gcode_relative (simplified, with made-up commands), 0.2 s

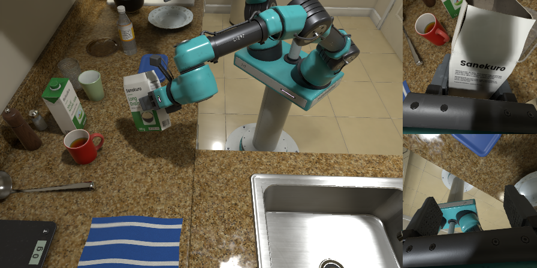R 556 -272 335, 0 0 -100, 0 -100 0, 94. L 835 41 207, 35 -72 -60, -92 -17 -34, 48. Camera 1128 582 792, -42 -46 -78, -74 67 1

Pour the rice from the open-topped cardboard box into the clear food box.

T2 G91 G1 X-22.9 Y-16.0 Z-1.0 A6.7 B-2.4 C-3.7 S44.9
